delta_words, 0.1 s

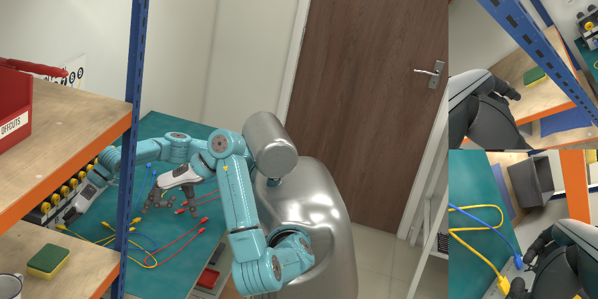R -314 1080 1512, -48 86 15, -24 4 -97, 13, tips 17 27 106, 18 67 108, 6 44 74. L -15 786 1179, 0 100 0, 100 0 8, 72, tips 15 12 123, 16 -105 124, 6 -44 74. Base. Camera 1938, 7 46 89, 99 -14 0

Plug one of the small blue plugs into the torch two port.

R right 20 up 14 away 1 ccw 5 open 3t500498500i500502500m500500500 L right 0 open 1t500500500i500500500m500500500 B500500500
